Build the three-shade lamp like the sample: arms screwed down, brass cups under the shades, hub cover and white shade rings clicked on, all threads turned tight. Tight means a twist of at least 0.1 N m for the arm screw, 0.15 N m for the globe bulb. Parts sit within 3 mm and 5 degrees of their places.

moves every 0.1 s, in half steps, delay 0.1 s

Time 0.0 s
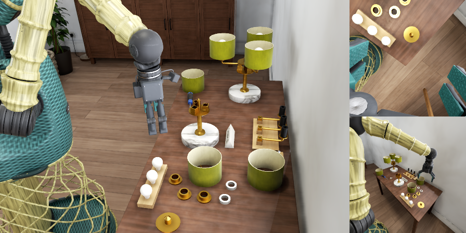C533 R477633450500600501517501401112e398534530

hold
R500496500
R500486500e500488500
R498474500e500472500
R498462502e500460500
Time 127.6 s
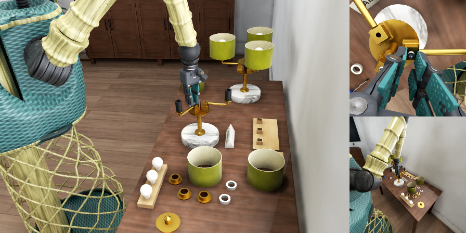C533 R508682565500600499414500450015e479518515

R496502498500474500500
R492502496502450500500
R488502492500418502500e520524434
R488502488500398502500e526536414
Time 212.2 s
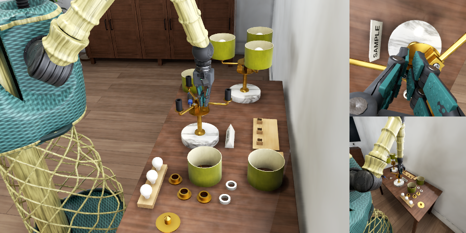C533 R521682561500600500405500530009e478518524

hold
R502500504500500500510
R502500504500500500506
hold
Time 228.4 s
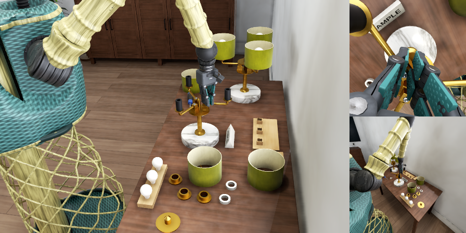C533 R525682561500600500411500454009e484524508

R500500502500504500500
R498500502500522500500
R494500500500546500500
R488500500500578498500e478476558
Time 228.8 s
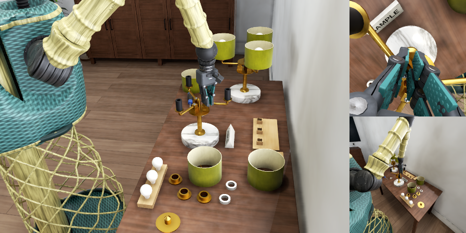C533 R524682561500600500407500462009e483524509

R486500500500598498500e474474572
R488500502498586500500e476480566
R492500502498560500500e484488546
R496500502500532500500e492494524
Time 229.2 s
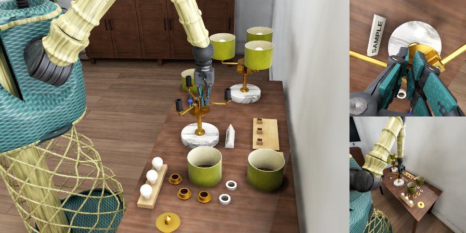C533 R521682561500600499402500521009e479519522

R500500500
hold
hold
R502500500500500500510
R502500500500500500506
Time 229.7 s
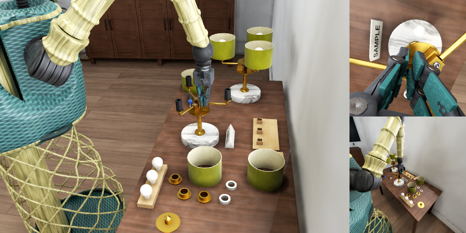C533 R521682561500600500405500530009e478518525

hold
hold
hold
hold
R498486500
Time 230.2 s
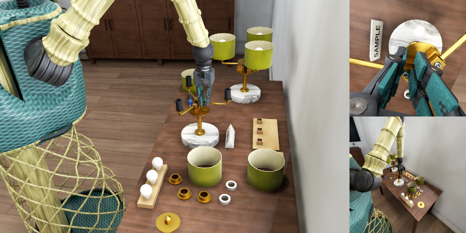C533 R521682561500600500405500530015e478518525

R496468496500498500500
R486448480500490500500
R476436462500480500537
R466434442500466500500e452456408
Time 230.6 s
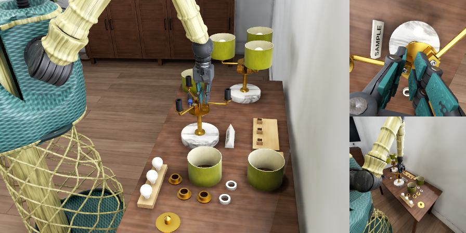C533 R520676559500600500404500527015e474514521

R458440426500456500500e450462388
R454450420500452502500e448470384
R452464420498450502500e452482390
R456496424498452500500e472496410
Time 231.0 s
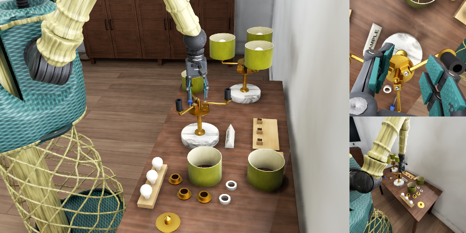C533 R512662544500600501400500497052e462505499

R458528430498456500500e496510436
R462558434498460502500e518522462
R464574436500462502500
R462582436500462502500
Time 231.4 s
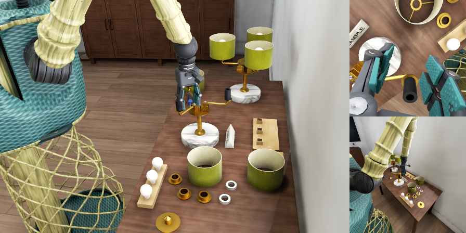C533 R503667529501600500407501464052e460507483

R462580438498464500500e544530516
R462580438498464500500e548532534
R464578440500464500500e552532556
R470568448500468500500e554530580
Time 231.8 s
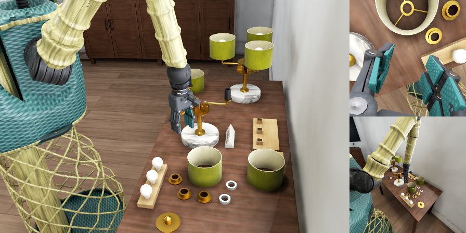C533 R495685515500600500420500440052e469514485

R474556458498474500500e554530618
R476550462498478500500e556540664
R478554464500478500500e560564674
R480562466500478500500e562584634
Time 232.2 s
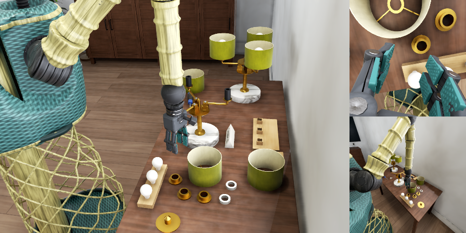C533 R489699504500600500435500424052e482521509

R484560468498482498500e554580574
R490546476498488498500e538562536
R494528488e522538524
R496510498500498500500e510518514
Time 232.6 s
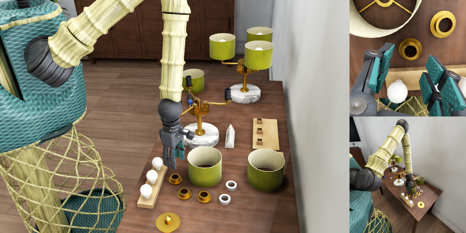C533 R486712498500600500446500416052e493537527

Re502504506
hold
hold
R500512500
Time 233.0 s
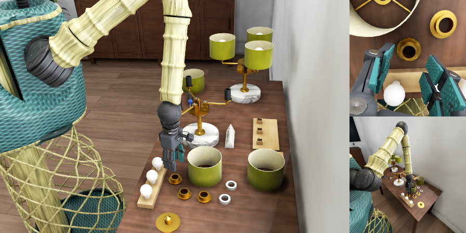C533 R485713497500600500446500416052e494540529

R500526500
R498546498
R498560498
R498562498e534582538
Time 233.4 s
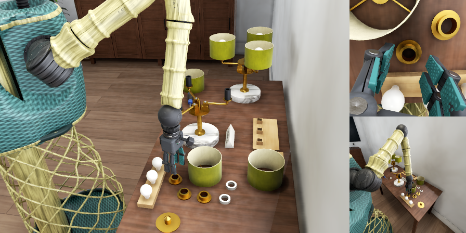C533 R485719497500600500446500416052e498547533

R500554498
R498536500
R498520500
R498508500
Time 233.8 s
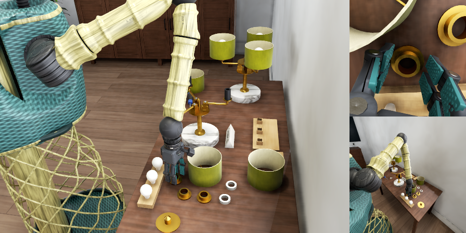C533 R485730497500600500446500416052e504561538

hold
hold
hold
R500498500500500500474
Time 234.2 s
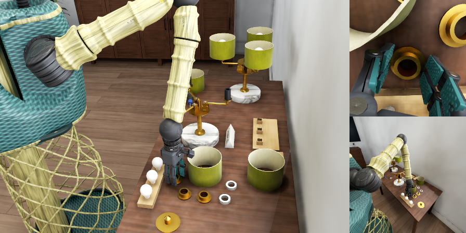C533 R485731497500600500446500416052e504563539

hold
hold
hold
hold
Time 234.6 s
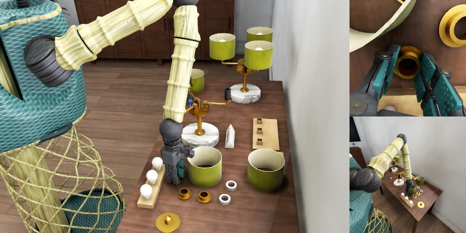C533 R485731497500600500446500416035e504562538

hold
R500496500
R500490500
R498476502
R498460502
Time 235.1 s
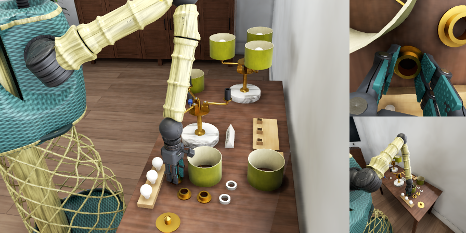C533 R485730497500600500446500416035e504561538

R500456502e478450488
R500464500e482460490
R498478500e488474490
Re496488492
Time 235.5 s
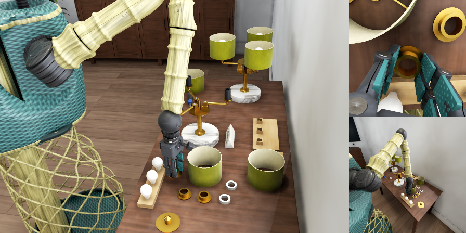C533 R485722497500600500446500416035e500552536

hold
hold
hold
R502482504
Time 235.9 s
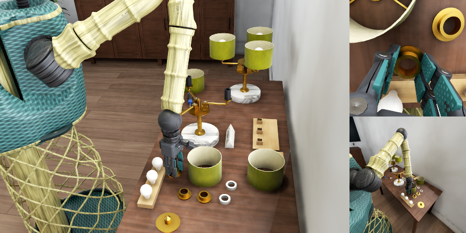C533 R485722497500600500446500416035e500551535

R504464510
R504436520500502500500
R504418528500504500500e440392442
R508416534e432392430
